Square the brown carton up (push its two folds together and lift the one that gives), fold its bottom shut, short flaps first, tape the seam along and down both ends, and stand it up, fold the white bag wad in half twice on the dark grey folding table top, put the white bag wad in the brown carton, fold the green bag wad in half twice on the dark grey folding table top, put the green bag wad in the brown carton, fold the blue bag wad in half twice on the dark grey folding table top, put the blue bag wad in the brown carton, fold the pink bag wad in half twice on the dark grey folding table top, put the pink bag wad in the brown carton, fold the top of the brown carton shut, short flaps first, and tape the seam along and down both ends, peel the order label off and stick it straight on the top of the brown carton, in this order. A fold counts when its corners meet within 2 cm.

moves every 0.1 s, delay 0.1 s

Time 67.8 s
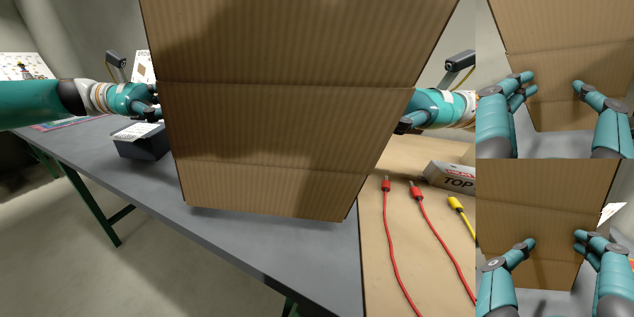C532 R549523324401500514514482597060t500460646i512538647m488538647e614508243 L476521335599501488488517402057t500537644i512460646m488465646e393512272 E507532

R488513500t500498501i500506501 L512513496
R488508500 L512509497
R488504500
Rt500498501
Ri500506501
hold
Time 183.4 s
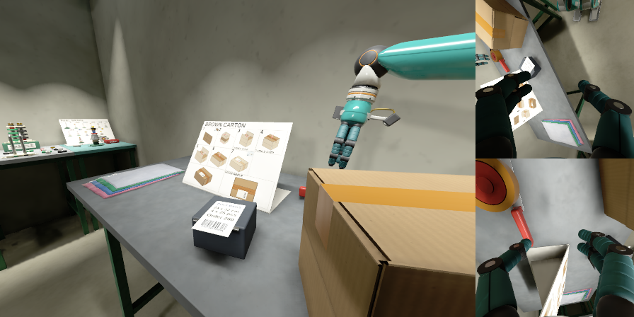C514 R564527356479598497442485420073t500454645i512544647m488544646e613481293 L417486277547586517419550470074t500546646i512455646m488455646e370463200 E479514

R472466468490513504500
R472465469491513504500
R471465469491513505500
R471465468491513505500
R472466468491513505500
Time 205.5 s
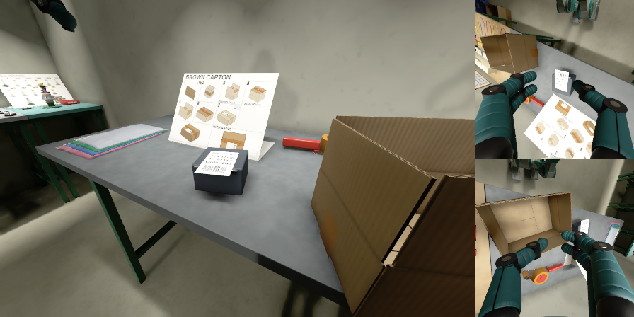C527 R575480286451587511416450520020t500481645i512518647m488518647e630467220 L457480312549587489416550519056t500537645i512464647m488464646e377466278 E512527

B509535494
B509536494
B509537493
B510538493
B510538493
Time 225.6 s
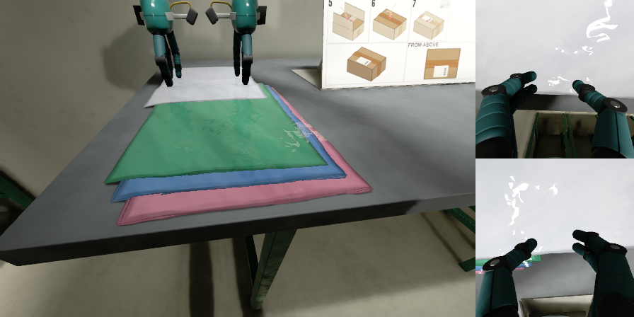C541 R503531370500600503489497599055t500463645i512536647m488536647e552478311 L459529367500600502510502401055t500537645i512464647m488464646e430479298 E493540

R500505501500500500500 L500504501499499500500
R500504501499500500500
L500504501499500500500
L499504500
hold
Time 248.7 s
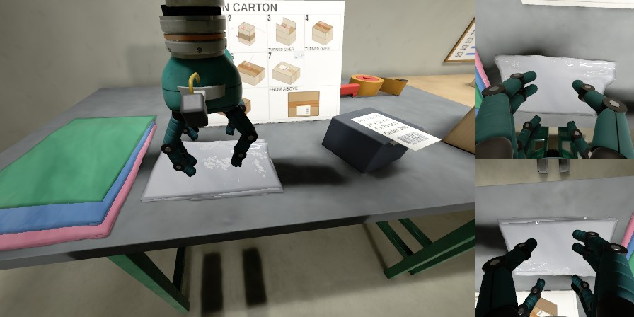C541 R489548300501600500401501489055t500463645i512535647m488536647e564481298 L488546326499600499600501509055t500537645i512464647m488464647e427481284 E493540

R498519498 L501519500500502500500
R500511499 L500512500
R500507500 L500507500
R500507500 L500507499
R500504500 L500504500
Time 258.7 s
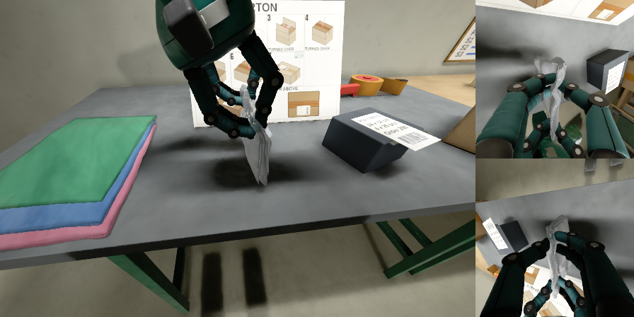C541 R504529301543590503410544494000t500489645i512507645m488506646e552459299 L504528327544590503590456506000t500512644i512497644m488494645e419485281 E493540

R490517499e486502498 L490517500
R490516499e488507499 L490516500
R488517498 L488517499500500501500i500514493
R485518498500501501500 L484518499
R481517499500500502500 L481517499500500502500
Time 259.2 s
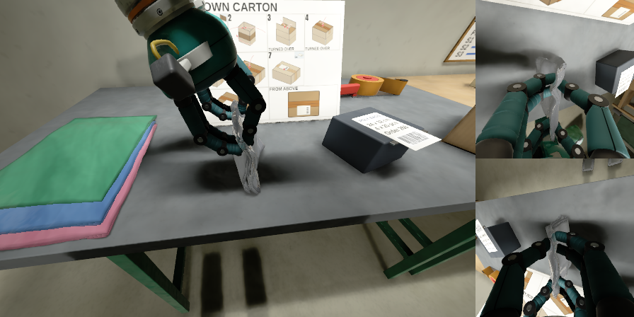C541 R499537301544590503410544494000t500489645i512507645m488506646e545461298 L499536327543590503590457506000t500512644i512497644m488494645e415489279 E493540

R479517498500500503500 L479518499500500503500
R479516498500500504500 L479516499500500504500
R480515498500500505500 L480514498499500504500
R480513498500500506500 L481511498499500505500
R481512498500500506500 L481511499500500506500
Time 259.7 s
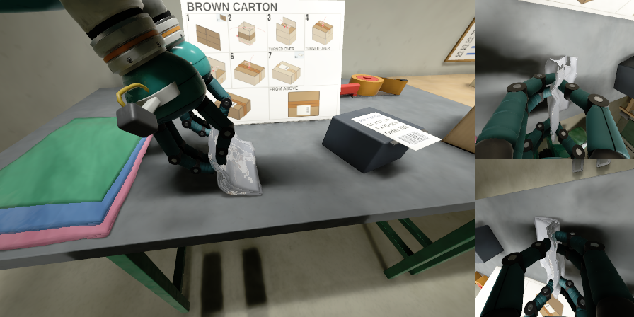C541 R488546300539592502408539494000t500489645i512507645m488506646e538468297 L488544326538592502592462506000t500512644i512497644m488494645e410492275 E493540

R483510499500500505500 L484509499500500505500
R486508499499500505500 L487508499499500504500
R488506499500500504500 L488506499499500504500
R489505499500500504500 L489505499500500504500e496495500
R489505499500500504500 L490504499500500504500
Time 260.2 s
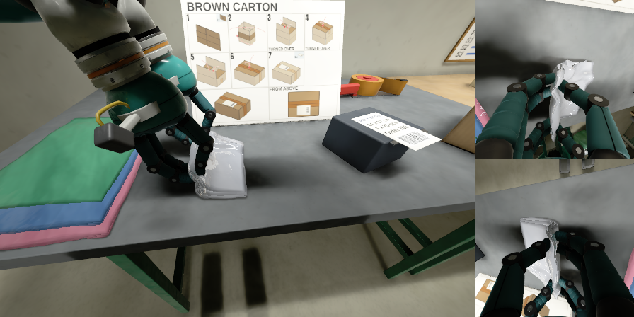C541 R480550299530595502405530494000t500489645i512507645m488506646e534472295 L480549326530595502595470506000t500512644i512497644m488494645e407492274 E493540

R491505499500500503500t500523487 L491504499500500503500t500478488
R495503499t500516491i500491495m500489494 L494503500t500485492i500506496m500509495
Rt500500498i500504500m500504499 L498501500t500500498i500492501m500495500
Rt500489501i500514502m500514501 Lt500510501i500482503m500485502
Rt500486502i500515502m500516501 Lt500513502i500482502m500485501
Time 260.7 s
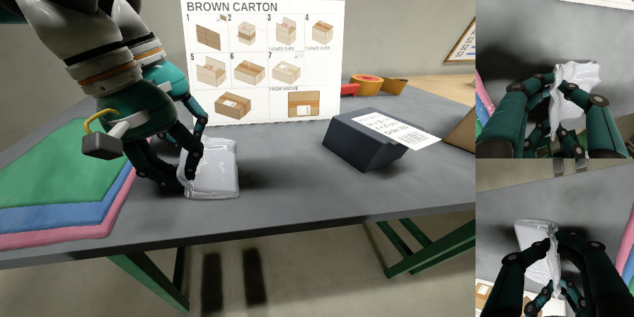C541 R476552299526596502404526494001t500489644i512508645m488507646e533473295 L476551325526596502596474506001t500511643i512495644m488492645e406491274 E493540

Ri500512501m500513501 Lt500512502m500487501
Rt500495500i500505500m500506500 Lt500505501i500494500m500495500
Rt500499500m500501500 Li500499500
Lt500499500m500501500
L500499500
R500499500
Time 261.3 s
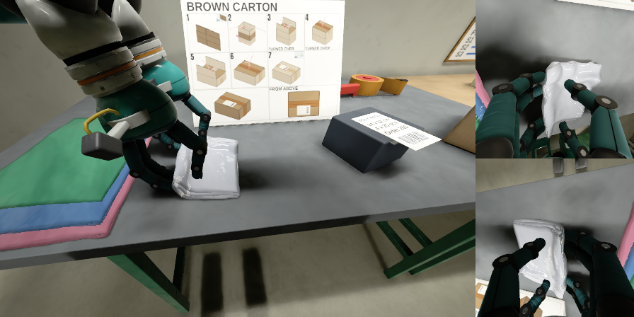C541 R476552299526597502404526494028t500477646i512522647m488522647e533473295 L476551325526597502596474506028t500524645i512478646m488477646e406491274 E493540

hold
hold
hold
R499497500t500496500i500504500m500504500 L499497500t500505500i500495500m500496500
R498487499t500494500i500506500m500506500 L498486501t500506500i500494500m500494500
R496477498 L496475501
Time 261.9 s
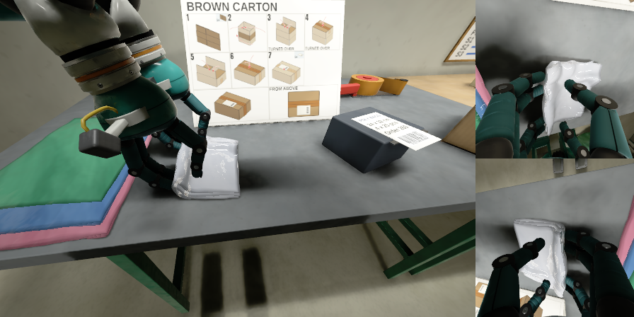C541 R476551299526596502404526494032t500475646i512524647m488524647e533473295 L476549325526597502596474506032t500525645i512476646m488476646e405491274 E493540

R496473498 L495471501
R497476498 L491471500
R499483499 L480469500500505501500
R500491500 L469468497500510502500
R500496500 L463469496501511502500
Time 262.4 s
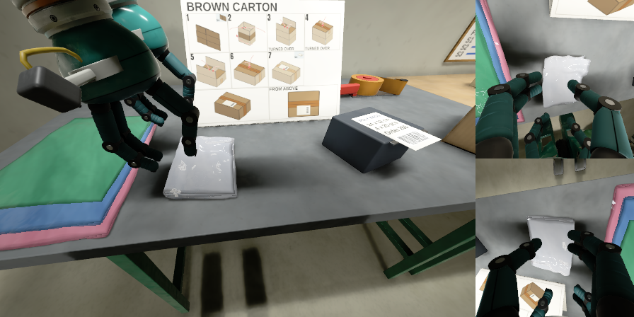C541 R474539298526597502404526494040t500471646i512528647m488528647e533466295 L469533325525597501597475501039t500529645i512472646m488472646e401483274 E493540

R500498500 L461469496501511501500
R501499500 L461469495501511501500
R501499501500500501500 L462471494501512502500t500505500i500495500m500496500e480479487
R499499507500500503500 L468478491501513502500t500508500i500492500m500492500
R496499513500500504500 L476485489501514502500
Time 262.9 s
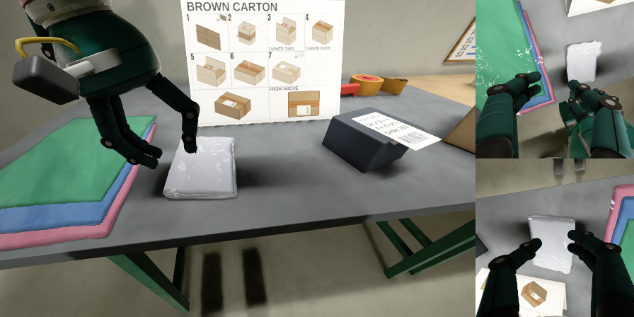C541 R475538299525597502403525494040t500471646i512528647m488528647e534466296 L448517323522598499595478480044t500531645i512470646m488470647e389473267 E493540

R495500516499500505500 L484491490501515503500
R495500516499500506500 L490495493501516503500
R495500517500500506500 L493497493501517503500
R495500516500500506500 L494498492502517502500
R495500516500500505500 L493498491502517502500
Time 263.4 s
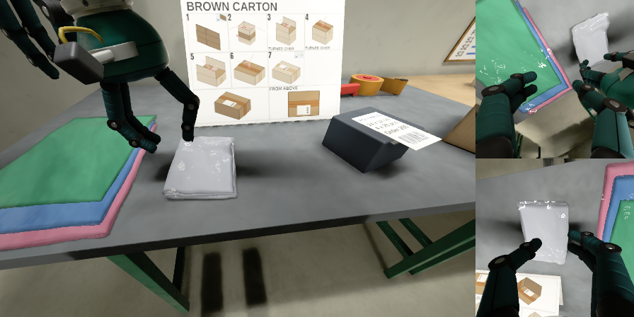C541 R472538307515599501401515494040t500471646i512528647m488528647e536467296 L441513318517599496586484452055t500537645i512465646m488464646e384469263 E493540

R495500515500500505500 L493499491502517503500
R497500509 L494499491502517503500
L494499490501517502500
R500500500 L493499489501516502500
L493499489502516503500
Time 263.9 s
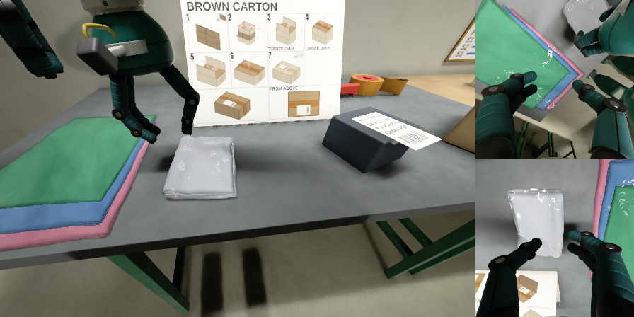C541 R470538312510600501401510494040t500471646i512528647m488528647e537468297 L437512313511599495567489426055t500537645i512465646m488464646e382468261 E493540

L494500490502517503500
L494500490502517502500
L494499489502517502500
L493499489502517502500
L493499490501517503500
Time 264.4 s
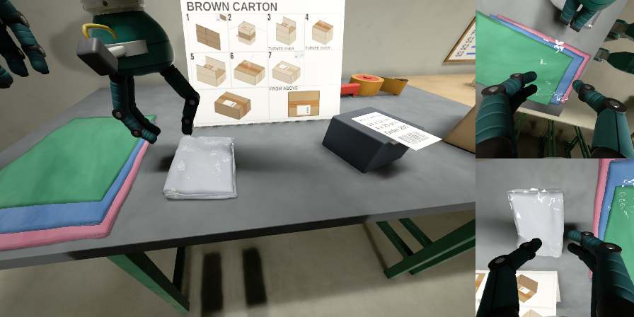C541 R470538312510600501401510494040t500471646i512528647m488528647e537468297 L433512307505600498541496409055t500537645i512465646m488464646e378467257 E493540

L494499490501517503500
L494499490502516502500
L494500490502515502500
L496500494501510502500
L499500498
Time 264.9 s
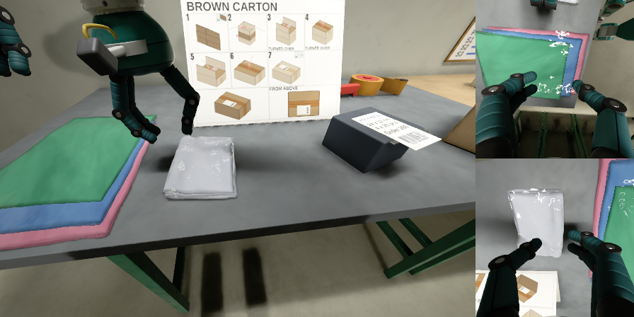C541 R470538312510600501401510494040t500471646i512528647m488528647e537468297 L430512302500600500514500401055t500537645i512465646m488464646e375465252 E493540

hold
hold
R500514500500501500500
R501529500500502500500
R502536500500503500500
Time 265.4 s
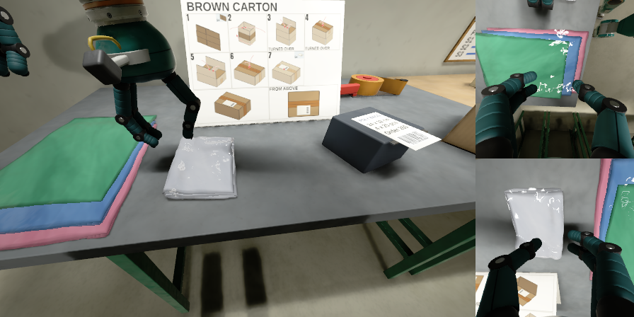C541 R470542312510600501401510495040t500471646i512528647m488528647e537469297 L429512301499600500511500401055t500537645i512465646m488464646e375465252 E493540

R502533501500503500500
R502524500500502500500
R501514500e499504498
R500509500
R499507500
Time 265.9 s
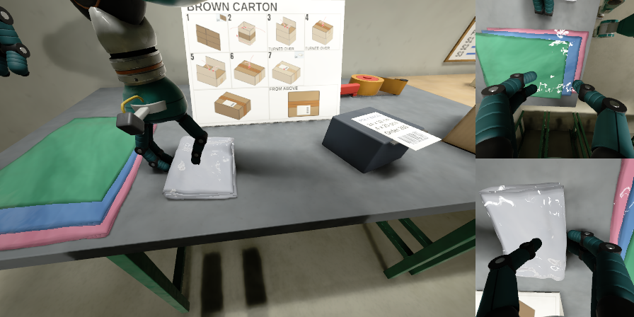C541 R471555312510599500401510498040t500471646i512528647m488528647e536477295 L429512301499600500511500401055t500537645i512465646m488464646e375465252 E493540

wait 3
Ri500502501
Rm500502501
hold
hold
R501503500500500500500i500503501m500503501
R501502500t500505500i500498501m500498501
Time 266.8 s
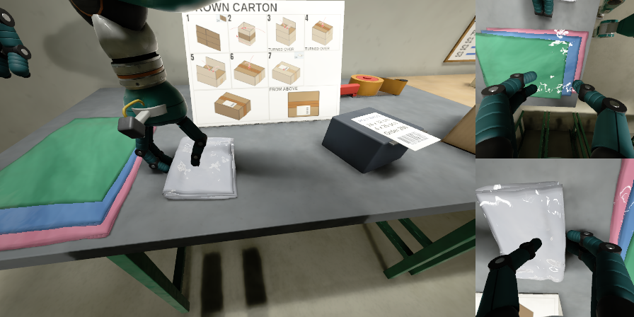C541 R471556312509600500400509498039t500471646i512527646m488527646e536478295 L429512301500600500511500401055t500537645i512465646m488464646e375466252 E493540

R502502500i500496501m500496501
R503502500t500505500
Rt500505500i500495500m500495500
R504502500t500505500i500495500m500494500
R504502500t500505500i500495500
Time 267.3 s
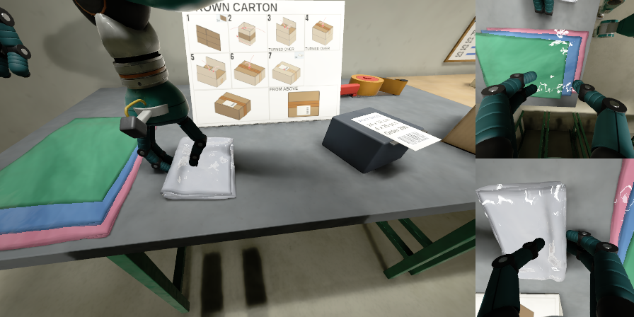C541 R471556312508600500400508498030t500476646i512524647m488523647e537478295 L429512301500600500511500401055t500537645i512465646m488464646e375465252 E493540

R503502500t500505500i500495500m500495500
R503502500t500505500i500495500m500495500
R504502500t500506500i500495500m500495500
R504502500t500506500i500495500m500495500
R504503500t500506500i500495500m500494500
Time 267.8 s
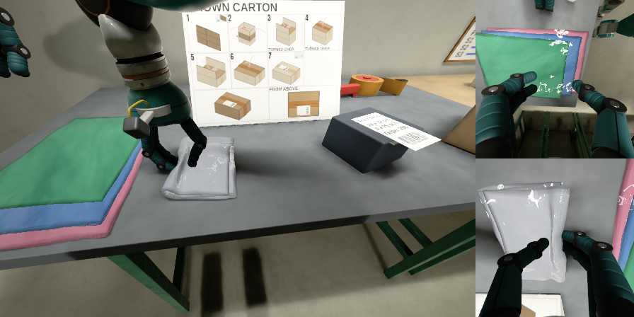C541 R472556312509600501400509498017t500483646i512517647m488518647e538478296 L429512301500600500511500401055t500537645i512465646m488464646e375465252 E493540

Rt500506500i500494500m500494500
R503503500t500502499i500494499m500493499
R504503500i500493499m500493499
R504503500i500493499m500492499
R504502500i500493499m500493499
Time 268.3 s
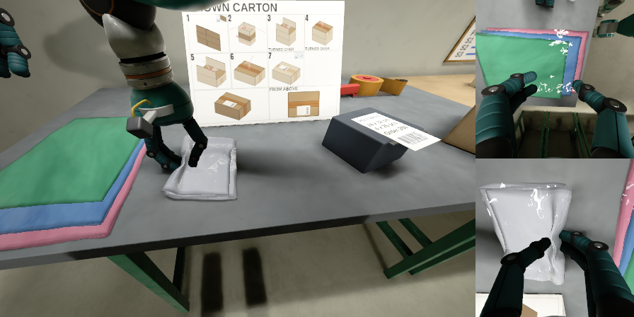C541 R473556312509600501400509498011t500485646i512513647m488514648e539478296 L429512301500600500511500401055t500537645i512465646m488464646e375465252 E493540

Rt500502499i500493499m500493499
R503502500i500493499m500492499
R503503500i500493499
R504503500t500502499i500493499m500492499
R504502500i500492499m500492499
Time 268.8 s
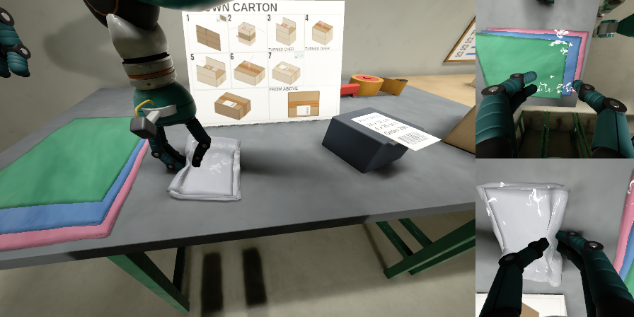C541 R474556312509600501400509498008t500483646i512508648m488509648e540478296 L429512301500600500511500401055t500537645i512465646m488464646e375465252 E493540

R504503500t500507497i500494497m500494497
Rt500518493i500487493m500487493
Rt500527487i500481489m500481489
R502502501t500529485i500479488m500479488
Rt500526486i500480489
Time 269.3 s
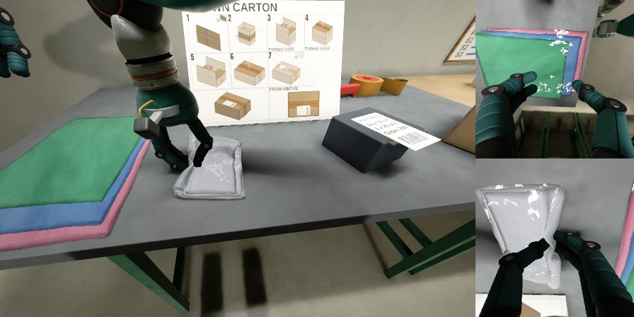C541 R475556312509600501400509498001t500486645i512504647m488504647e541478296 L429512301500600500511500401055t500537645i512465646m488464646e375465252 E493540

hold
Rt500524487m500480489
R501502500
hold
hold
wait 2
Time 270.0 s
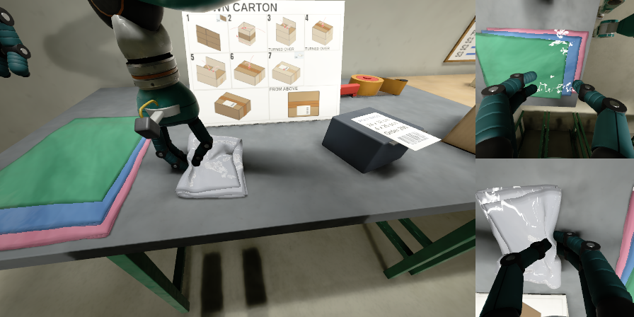C541 R475556312509600501400509498000t500488644i512504646m488504646e541478296 L429512301500600500511500401055t500537645i512465646m488464646e375465252 E493540

R502492500
R504483500500501501500
R504474501500503502500
R505467501501506502500
R506461500501509502500
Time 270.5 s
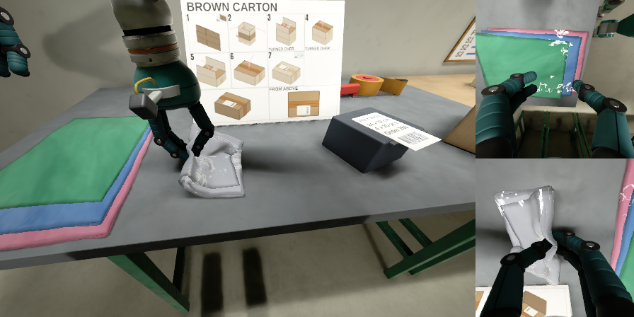C541 R476550312508600501400508500000t500489644i512503646m488503646e544474297 L429512301500600500511500401055t500537645i512465646m488464646e375465252 E493540

R506457500502510503500
R506455500502511504500e517473503
R507454500502511504500e516472502
R508455500501511503500e516474501
R510456499501512503500
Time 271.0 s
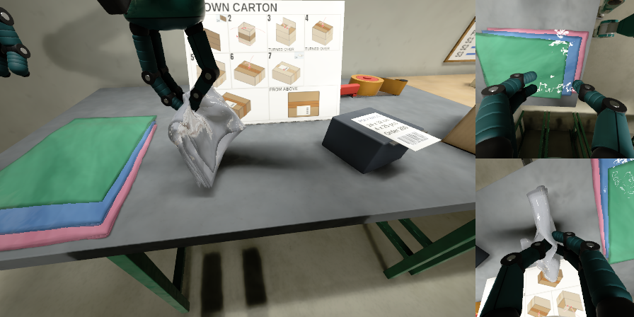C541 R480524313501600504402501521000t500489644i512503646m488503646e553461299 L429512301500600500511500401055t500537645i512465646m488464646e375465252 E493540

R514455499502514504500
R518453498503515505500
R523453496503516506500
R527454496503518506500
R529455496503518506500e534473489
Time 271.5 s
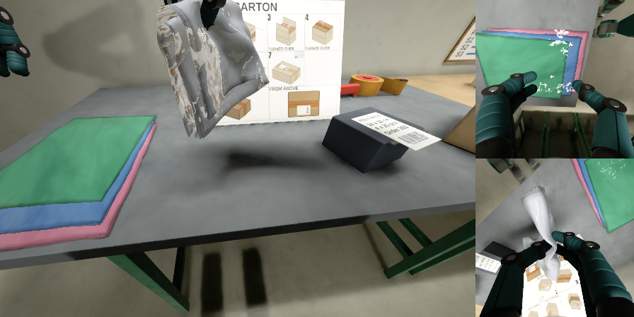C541 R490499312494599510412490547000t500489644i512503646m488503646e566448298 L429512301500600500511500401055t500537645i512465646m488464646e375465252 E493540

R530456496503518505500
R533460496503518505500
R536468498503517505500
R539477501502512504500
R542486503501508502500
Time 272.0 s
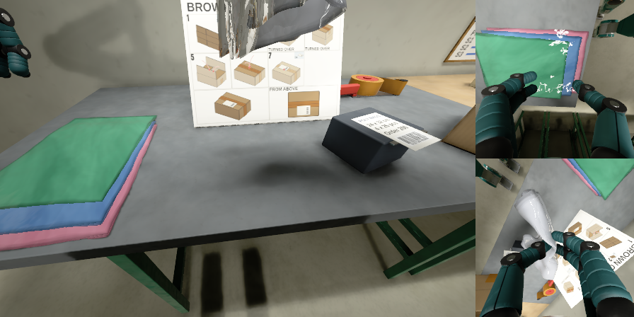C541 R508478310488597519434478571000t500489644i512503646m488503646e586436290 L429512301500600500511500401055t500537645i512465646m488464646e375465252 E493540

R546493504501506502500
R548498505501506502500
R549500505501506501500
R549500506501506501500e539502469
R549500506501506502500e536501466
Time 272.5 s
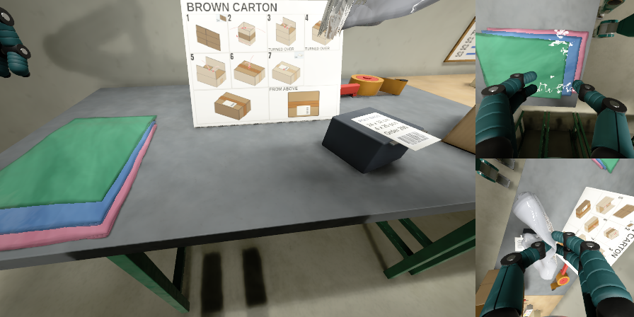C541 R533475312487596523443474578000t500489644i512503646m488503646e608438278 L429512301500600500511500401055t500537645i512465646m488464646e375465252 E493540

R549501505500506502500e533502465
R549500506500506501500
R550500506501506501500
R549500506501506501500
R546500505501506501500
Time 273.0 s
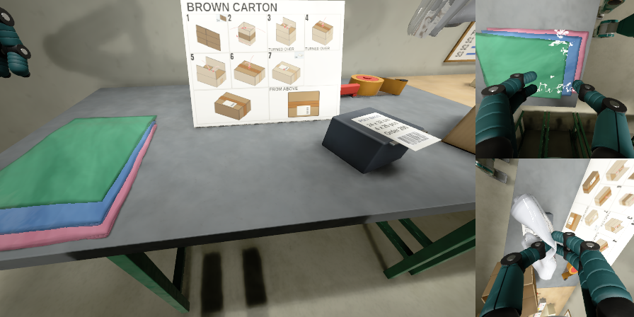C541 R560475315486596526454471584000t500489644i512503646m488503646e625439258 L429512301500600500511500401055t500537645i512465646m488464646e375465252 E493540

R528500503501504501500
R510500501
hold
hold
hold
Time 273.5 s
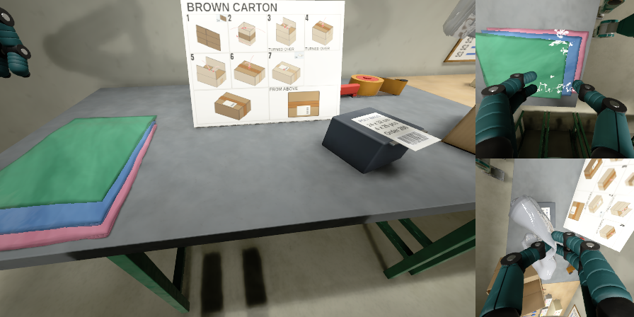C541 R570475316486595528458469585000t500489644i512503646m488503646e630439249 L429512301500600500511500401055t500537645i512465646m488464646e375465252 E493540

hold
hold
B500498500
B500495500
B500491500
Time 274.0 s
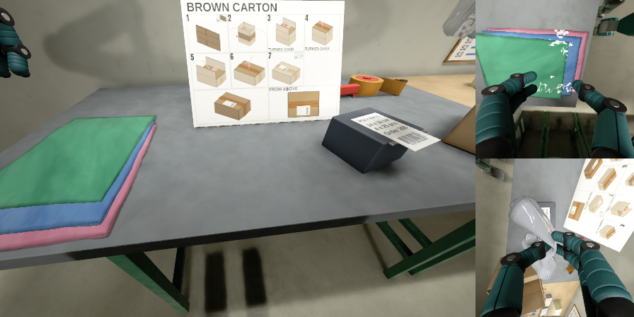C541 R570475316487595528458469585000t500489644i512503646m488503646e630439249 L429512301500600500511500401055t500537645i512465646m488464646e375465252 E493540

B500488500
B500484500
B500481500
B500478501
B500475501
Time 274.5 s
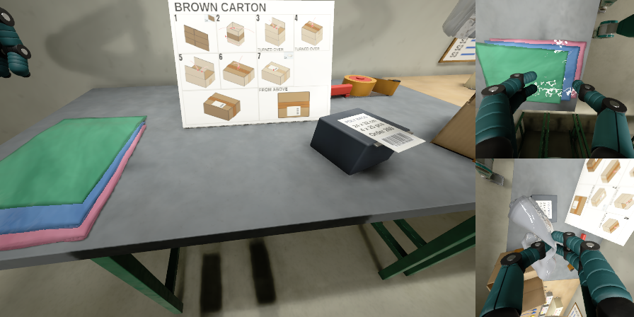C541 R570475316486595528458469585000t500489644i512503646m488503646e629439249 L429512301500600500511500401055t500537645i512465646m488464646e374465252 E493540

B500473500
Rt500522488 B500470500
B501468500
B501466501
B500465501
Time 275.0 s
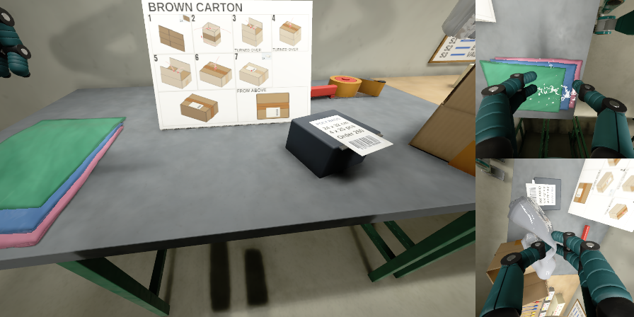C541 R570475316486595528458469585000t500489644i512503646m488503646e628439249 L429512301500600500511500401055t500537645i512465646m488464646e373465252 E493540

B500463501
B500462500
B500461500
B500461500
B500461501
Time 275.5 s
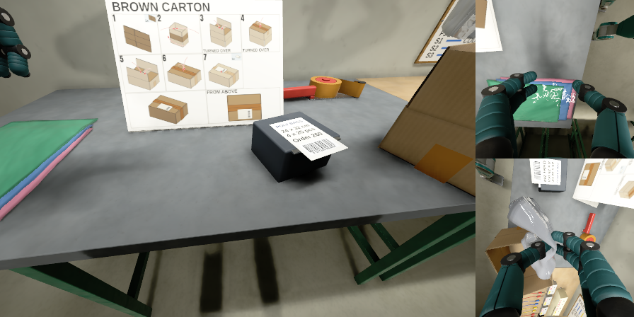C541 R570475316486595528458469585000t500489644i512503646m488503646e628439249 L429512301500600500511500401055t500537645i512465646m488464646e373465252 E493540

B500462501
B501463501
B501463500
B500464500
B500466500
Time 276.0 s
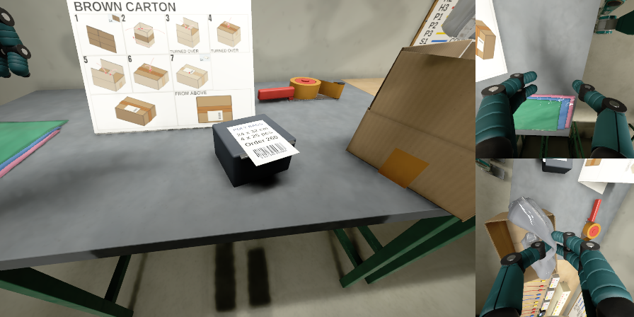C541 R570475316486595528458469585000t500489644i512503646m488503646e628439249 L429512301500600500511500401055t500537645i512465646m488464646e373465252 E493540

B500469501
B500471501
B500473500
B500475500
B500478500
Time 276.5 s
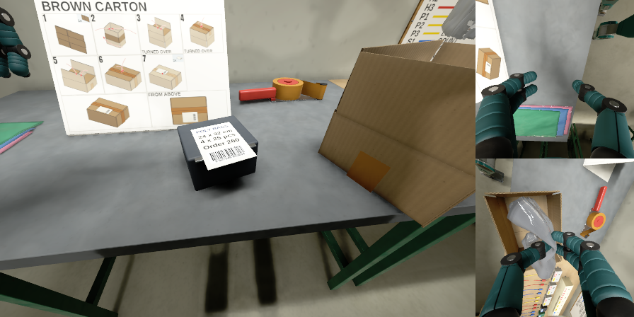C541 R570475316486595528458469585000t500489644i512503646m488503646e629439249 L429512301500600500511500401055t500537645i512465646m488464646e374465252 E493540

R499499500 B500482500
B500485500
B500488501
B500492501
B500495500
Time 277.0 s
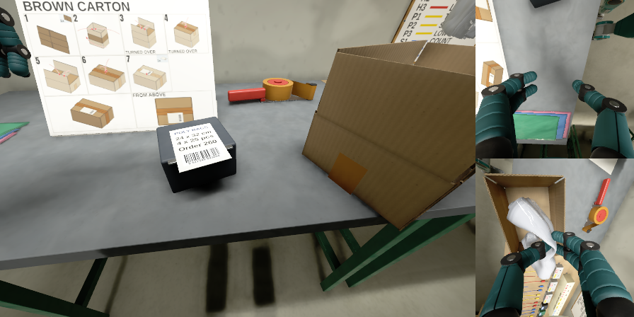C541 R570475316486595528458469585000t500489644i512503646m488503646e629439249 L429512301499600500511500401055t500537645i512465646m488464646e374465252 E493540

hold
hold
hold
hold
hold
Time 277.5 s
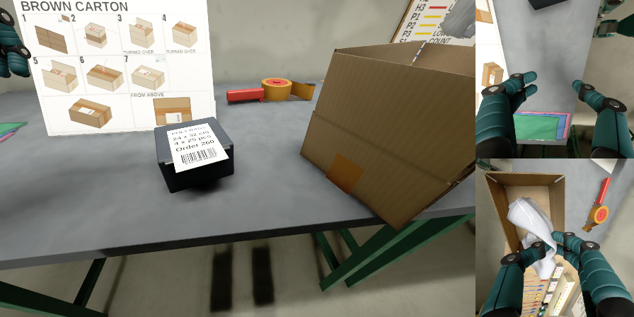C541 R570475316486595528458469585000t500489644i512503646m488503646e630439249 L429512301500600500511500401055t500537645i512465646m488464646e375465252 E493540

hold
hold
hold
hold
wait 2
R501515500496500498500
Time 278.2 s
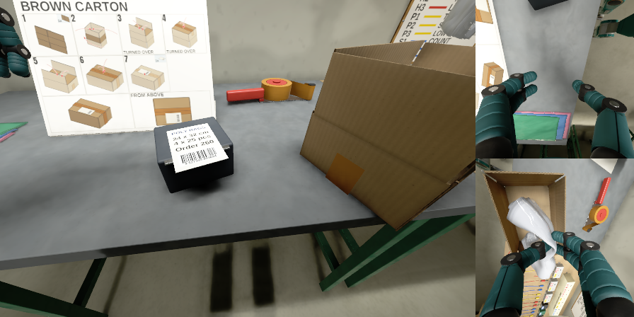C541 R570475316486595528458469585000t500489644i512503646m488503646e630439249 L429512301500600500511500401055t500537645i512465646m488464646e375465252 E493540

R503530500491500496500
R503537501489500494500
R503536501489500494500
R503535500490501495500
R503536500490501495500
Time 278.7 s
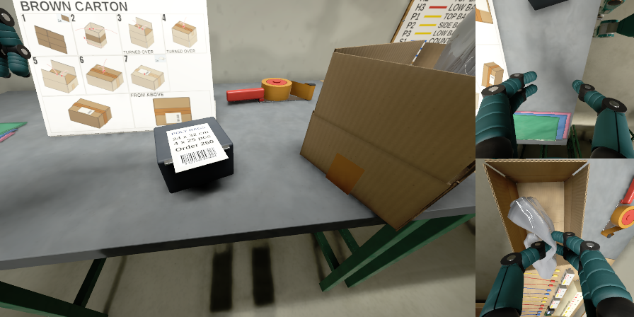C541 R572491316494599511456487589000t500489644i512503646m488503646e628443255 L429512301500600500511500401055t500537645i512465646m488464646e375465252 E493540

R503539499490500494500
R503542499490500495500
R502545498491500495500e493514515
R502547497491500495500e492515515
R501545497492500496500
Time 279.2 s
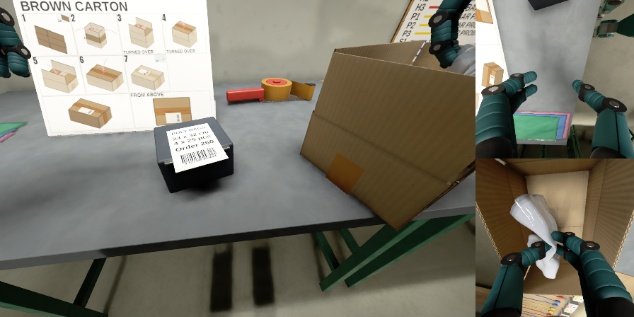C541 R573512315503600494456506590000t500489644i512503646m488503646e625450264 L429512301500600500511500401055t500537645i512465646m488464646e375465252 E493540

R501540499493500496500
R499531501494500497500
R498522504497500498500
R497517506
R497516507
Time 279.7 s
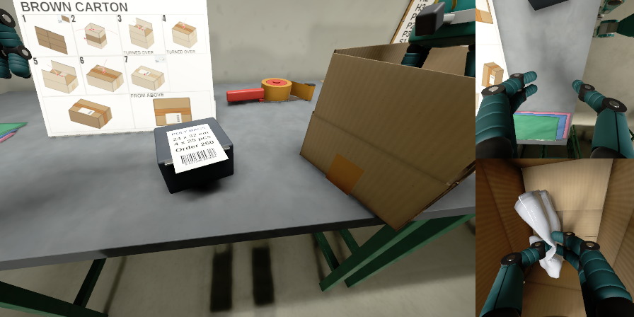C541 R573532315509598482457520588000t500489644i512503646m488503646e620459272 L429512301500600500511500401055t500537645i512465646m488464646e375466252 E493540

R497517507502500501500
R497517507503500502500
R496516506504500502500
R496516506505500502500
R497516506506500503500
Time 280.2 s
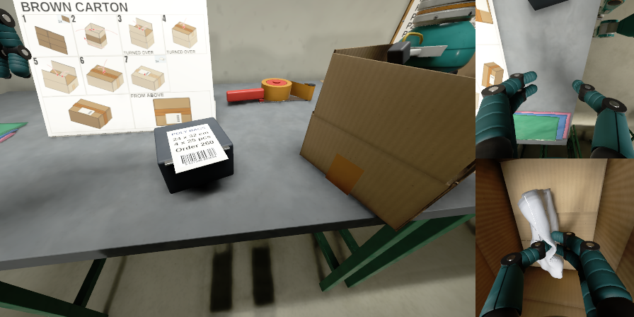C541 R571541319507599487457515589000t500489644i512503646m488503646e618464274 L429512301500600500511500401055t500537645i512465646m488464646e375466252 E493540

R498515505506500503500
R499514503506500503500
R499513503505500503500
R499512503504500503500
R499511502504500502500i500482490m500482490e502501498
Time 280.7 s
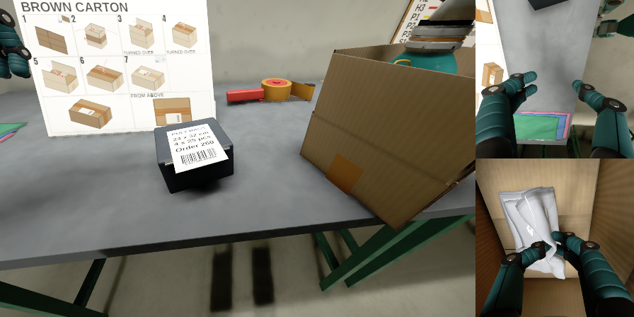C541 R570549321501600497456504590000t500489644i512503646m488503646e620467272 L429512301500600500511500401055t500537645i512465646m488464646e375466252 E493540

R499507500503500501500t500515493i500490494m500490494
Rt500500499i500506499m500506499
R501501499t500490502i500517501m500517501
Rt500488502i500518501m500518501
R501500499t500488502i500515501m500515501
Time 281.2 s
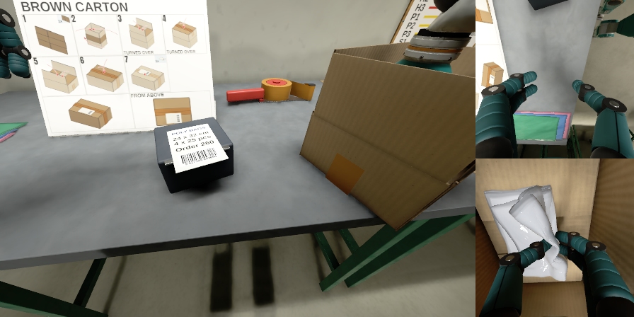C541 R570551321500600500456500590010t500485644i512512646m488512646e621468271 L429512301500600500511500401055t500537645i512465646m488464646e375466252 E493540

R500499499t500495500i500506500m500506500
R500499499t500499500m500501500
R501497499i500499500
R501487498
R502475497t500504499i500496499m500497499
